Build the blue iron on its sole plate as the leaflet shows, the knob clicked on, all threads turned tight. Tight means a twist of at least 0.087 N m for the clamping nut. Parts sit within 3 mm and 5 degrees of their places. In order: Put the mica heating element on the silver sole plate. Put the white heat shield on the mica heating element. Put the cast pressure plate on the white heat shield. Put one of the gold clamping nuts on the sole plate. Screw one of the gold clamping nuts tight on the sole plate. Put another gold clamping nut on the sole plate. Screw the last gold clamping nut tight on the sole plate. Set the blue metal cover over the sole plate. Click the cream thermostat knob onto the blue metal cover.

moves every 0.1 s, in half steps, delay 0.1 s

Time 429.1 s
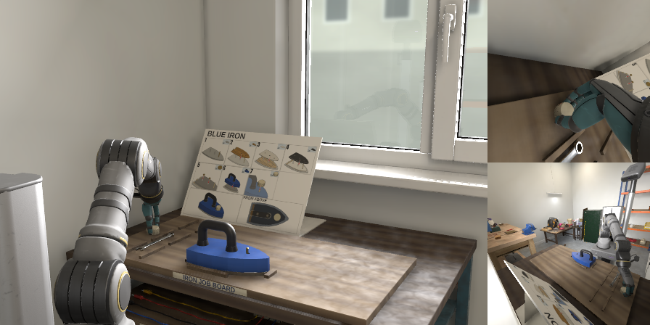C511 R434616606500600500497500600024t513521604i516557605m502557605e441550504

R507454494500502500500
R514418487500504500500
R525392478500508500500
R541374459500514500500
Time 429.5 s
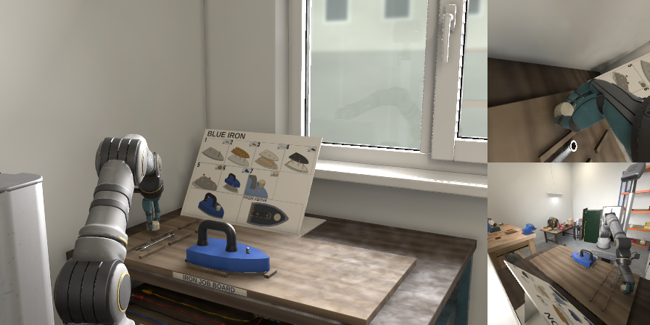C511 R435609605500600500498500600024t513521604i516557605m502557605e441547501

R557366442500520500500t501532486m502487495
R574372423500524500500
R586382410500528500500t502534485i500475490
R597398400499532502500t504538481i500472487m501485494
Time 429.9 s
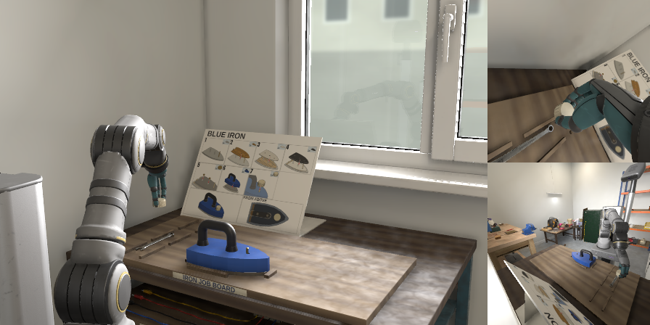C511 R443590596500600500508500600024t512521604i517557605m503558605e442538490

R604410392499534502500t505542478i498471486m500483493
R610422388499534502500t507543476m500481492
R614434383498534499500t509543476i497473486
R617444382498534499500
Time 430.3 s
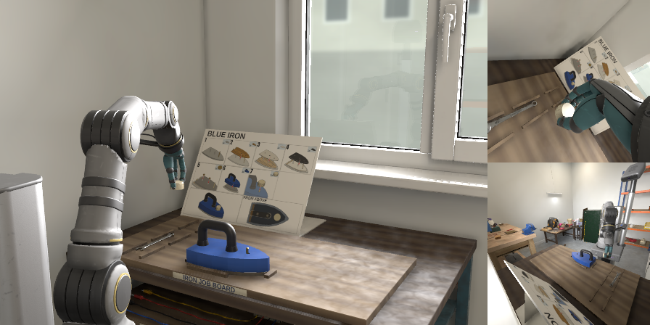C511 R458576581499600501525499597022t509521604i518554605m502558605e443531475

R620456379498536499500
R621468378498536499500
R621482378500534500500
R622506380500526500500
